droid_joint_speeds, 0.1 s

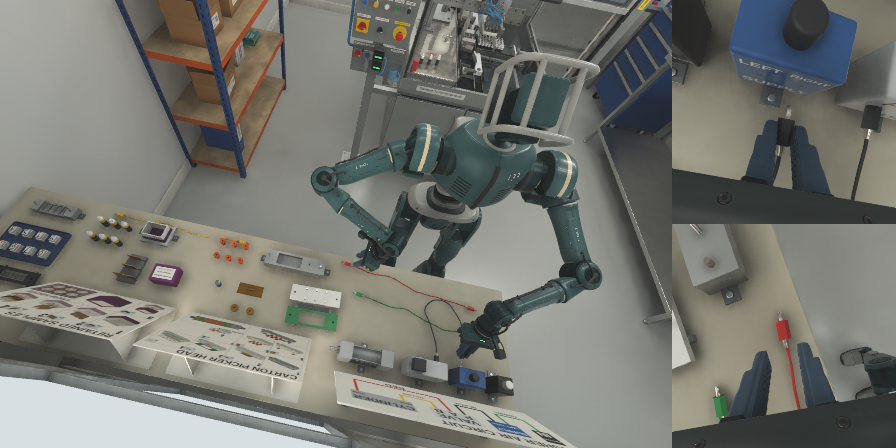R joints 60 63 -84 126 60 -105 -18, 322 -325 74, -6 -41 -91, -99 15 0, 27. L joints 68 25 -86 85 50 -66 -112, 568 69 54, 42 -10 -90, 1 -99 11, 15. Torso joints 496. Base. Camera 813 -429 1099, -52 0 -85, -18 98 10

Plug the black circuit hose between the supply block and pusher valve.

[0.00, 0.00, 0.00, 0.00, 0.00, 0.00, 0.00, 0.76, 0.04, -0.07, 0.01, -0.10, 0.07, 0.03, -0.13, 1.00, 0.000, 0.000, 0.000, 0.00]
